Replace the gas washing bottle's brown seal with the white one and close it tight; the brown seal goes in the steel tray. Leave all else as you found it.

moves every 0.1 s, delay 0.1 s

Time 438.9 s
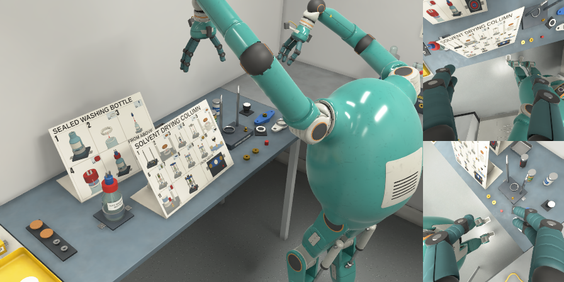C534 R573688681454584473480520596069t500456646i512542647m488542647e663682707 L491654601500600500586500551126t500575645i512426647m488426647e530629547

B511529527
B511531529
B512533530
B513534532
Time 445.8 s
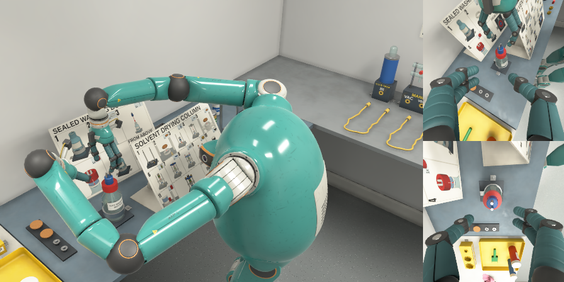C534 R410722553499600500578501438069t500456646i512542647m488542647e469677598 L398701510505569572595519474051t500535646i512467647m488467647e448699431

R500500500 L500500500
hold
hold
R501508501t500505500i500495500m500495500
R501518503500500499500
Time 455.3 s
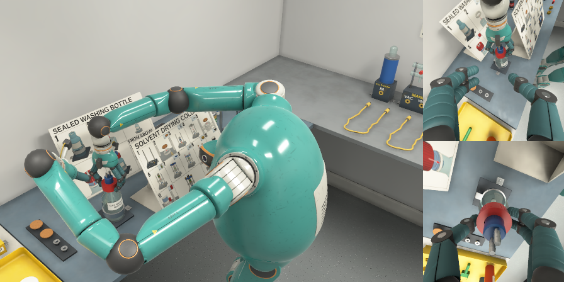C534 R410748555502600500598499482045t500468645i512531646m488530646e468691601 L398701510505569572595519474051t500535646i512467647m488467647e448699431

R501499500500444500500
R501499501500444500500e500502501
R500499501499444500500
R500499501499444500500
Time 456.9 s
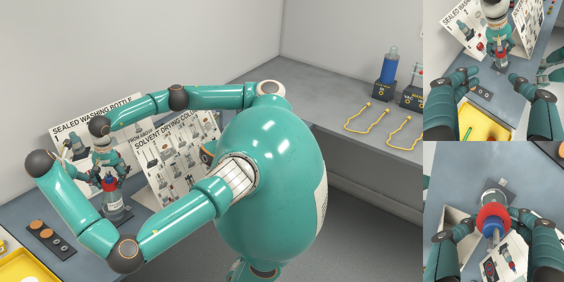C534 R410747555501600501400501503046t500467646i512531646m488530646e468689601 L398701510505569572595519474051t500535646i512467647m488467647e448699431

R500500499500478500500t500498500i500503500m500503500
Rt500497499i500504499m500504499
R500500500t500495500i500505500m500506500
R500500500500512500500
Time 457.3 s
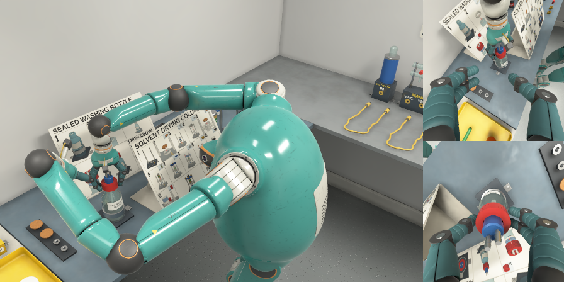C534 R410747555501600501403501474053t500464645i512534646m488534646e468689601 L398701510505569572595519474051t500535646i512467647m488467647e448699431

R500500500500533500500
R500500500500548500500t500499500
R500500500500553500500e500504500
R500500500500554500500
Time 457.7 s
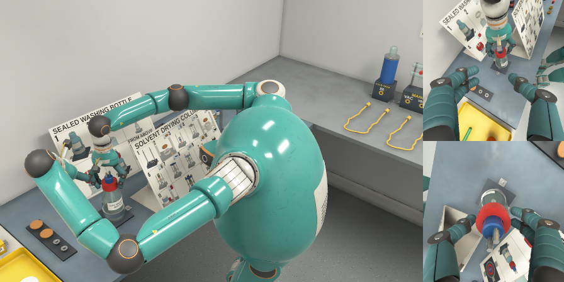C534 R410747555501600501403501525060t500461646i512537647m488538647e468689601 L398701510505569572595519474051t500535646i512467647m488467647e448699431

R500500500500554500500
R500500500501553500500
R500500500501553500500
R500500500500554500500
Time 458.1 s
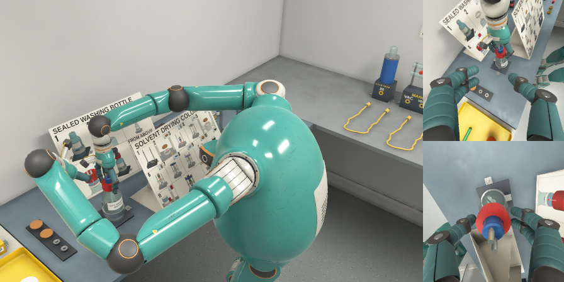C534 R410747555501600501449500586060t500461646i512537647m488538647e468690601 L398701510505569572595519474051t500535646i512467647m488467647e448699431

R500499500500554500500
R500500500500554500500
R500500500500554500500
R500500500500553499500
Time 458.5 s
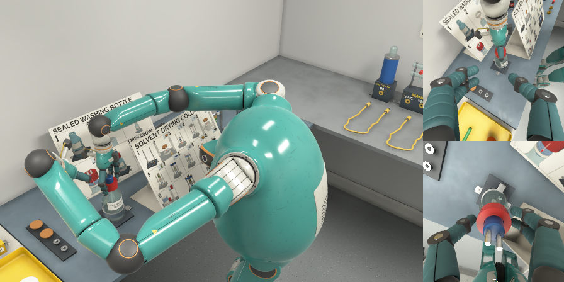C534 R410747555501600501526499597060t500461646i512537647m488538647e468690601 L398701510505569572595519474051t500535646i512467647m488467647e448699431

R500500500501553499500
R500500500501553500500
R500500500501554500500e500504501
R500500500500554500500
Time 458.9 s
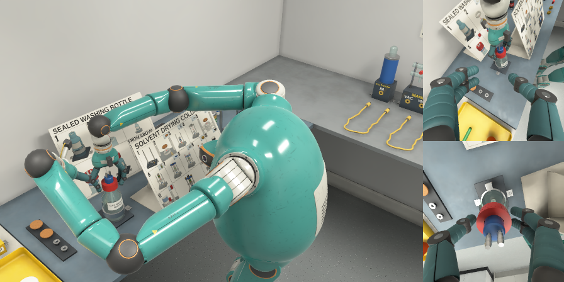C534 R410747555501600501587499550060t500461646i512537647m488538647e468690601 L398701510505569572595519474051t500535646i512467647m488467647e448699431

R500500500500553500500
R500499501501554500500
R500500500501554500500
R500500499500554500500
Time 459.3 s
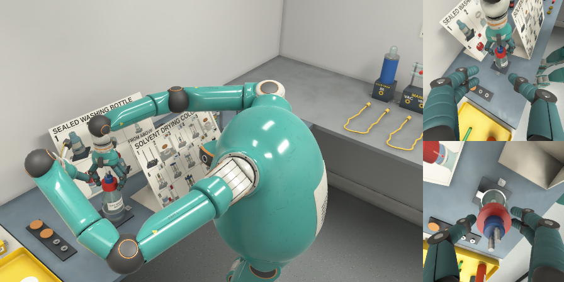C534 R410747555501600501596499473060t500461646i512537647m488538647e468691601 L398701510505569572595519474051t500535646i512467647m488467647e448699431

R500500500500553500500
R500500500500553500500t500505500i500495500m500495500
R500500500500554500500
R500500500500542500500t500505500i500495500m500495500
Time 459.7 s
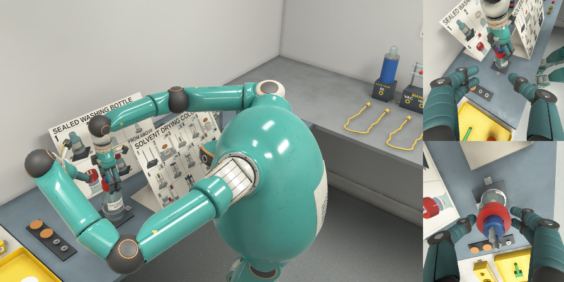C534 R410747555501600501549500413057t500462646i512536647m488536647e468691601 L398701510505569572595519474051t500535646i512467647m488467647e448699431

R500500500500521499500t500505500i500495500m500495500
R500500500t500505500i500495500m500495500
Rt500506499i500496499m500496499
R500500500500487500500t500517495i500488497m500488497
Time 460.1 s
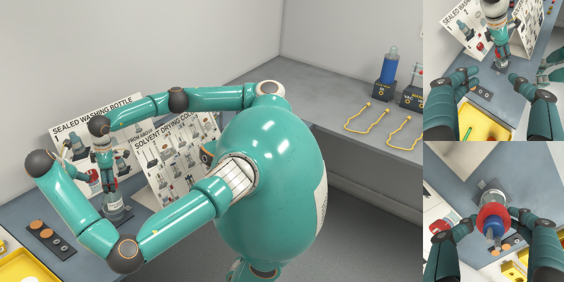C534 R410747555502600501522500402048t500466646i512532647m488531647e468691601 L398701510505569572595519474051t500535646i512467647m488467647e448699431

R500500500500466501500t500528490i500480494m500481494
R500499500500450501500t500526491m500481495
R500499500499445500500t500525492i500480495
R500499500500445500500t500524493i500481496m500482496
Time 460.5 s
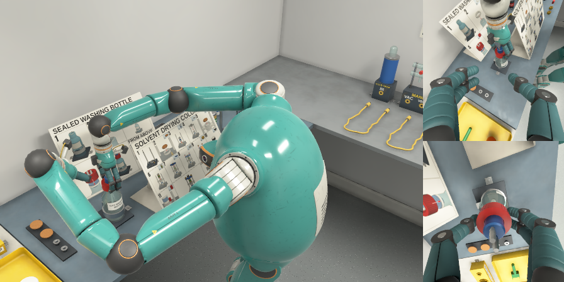C534 R410747555501600501569500427045t500468645i512531646m488530646e468691601 L398701511505569572595519474051t500535646i512467647m488467647e448699431

R501499500500444500500t500522493i500482496m500483496
R501499500500444500500t500522494
R500499500499445500500t500521494i500483496m500484496e500502500
R500499500499444500500i500484496
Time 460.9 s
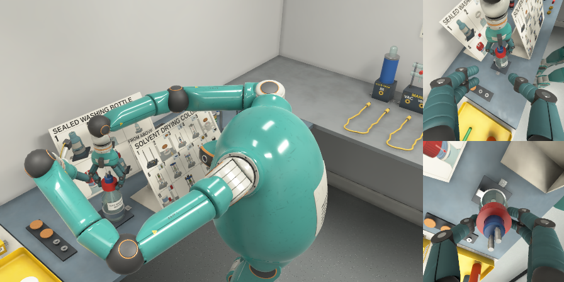C534 R410747555501600501600499500045t500468645i512531646m488530646e468690601 L398701510505569572595519474051t500535646i512467647m488467647e448699431

R500499500500444500500t500520494m500485496
R500499500500444501500m500485497
R500498501499444501500t500520495
R500498501499444500500
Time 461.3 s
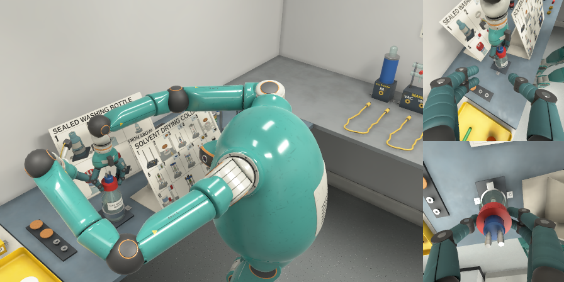C534 R410747555501600501568498573045t500468645i512531646m488530646e468690601 L398701510505569572595519474051t500535646i512467647m488467647e448699431

R500498500500445500500
R500497500500445500500
R499497500499444500500t500519495i500485497m500486497
R499497500499444500500i500486497m500487497
